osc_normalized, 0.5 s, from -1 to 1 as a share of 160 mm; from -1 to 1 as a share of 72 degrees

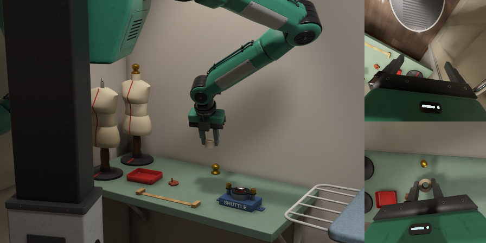R 542 -263 142, 41 -7 -91, -15 -99 1, 33. L 297 134 199, 0 0 -100, 0 100 0, 110. Base. Camera -1189 -468 659, 95 16 -25, 17 -99 1

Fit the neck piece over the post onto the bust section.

[-0.078, 0.563, 0.434, 0.001, 0.001, 0.100, 0.98, 0.000, 0.000, 0.000, 0.000, 0.000, 0.000, -1.00, 0.000, 0.000, 0.000]
